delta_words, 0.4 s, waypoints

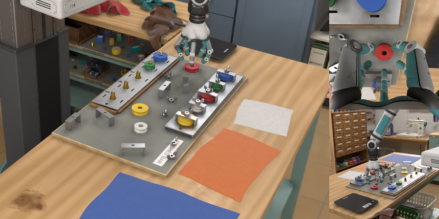R 171 931 1881, 0 100 0, 99 0 16, 69, tips 0 -43 147, 40 -13 147, 25 34 147, -25 35 147, -40 -13 147. Camera 997, 4 53 85, 100 -7 0

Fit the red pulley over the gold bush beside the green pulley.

R left 1 down 16 away 1 close 10t500503499i497501499m497497499r502496499l505501499
